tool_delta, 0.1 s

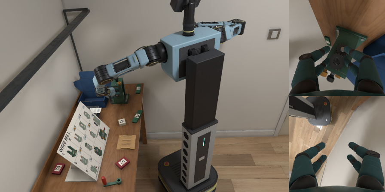R 301 755 1513, 0 100 -1, -44 0 90, 55, tips 18 -35 131, 19 36 131, -19 35 131, -19 -36 131. L -300 955 1348, 32 65 69, -91 42 4, 32, tips 19 24 131, 19 -24 131, -19 -25 131, -19 26 131. Base. Camera 1897, -5 59 80, 100 8 0

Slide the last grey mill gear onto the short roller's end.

R500500500500500500501t500500500i500501500m500500500r500500500 L499502501500500500499t500500500i500500500m500539481r500461481
